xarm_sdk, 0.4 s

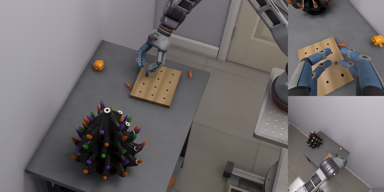R 868 56 85, 21 63 -74, 94 -33 -1, 24, tips 18 -20 146, 18 20 147, -18 20 146, -18 -20 146. Camera 486 1271 1545, 18 -58 -79, -93 -35 4
arm.set_servo_cartesian([868.0, 55.6, 84.5, -178.9, -41.9, 70.0])
arm.set_gripper_position(160)
arm.move_thumb(18.4, -19.8, 146.2)
arm.move_index(18.4, 19.9, 146.6)
arm.move_middle(-18.4, 19.9, 146.2)
arm.move_ring(-18.4, -20.1, 146.3)

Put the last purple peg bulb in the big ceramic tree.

arm.set_servo_cartesian([866.9, 55.4, 85.1, -179.4, -40.3, 69.5])
arm.set_gripper_position(158)
arm.move_thumb(18.4, -20.1, 146.1)
arm.move_index(18.4, 19.9, 146.8)
arm.move_middle(-18.4, 19.2, 146.4)
arm.move_ring(-18.4, -19.4, 146.5)
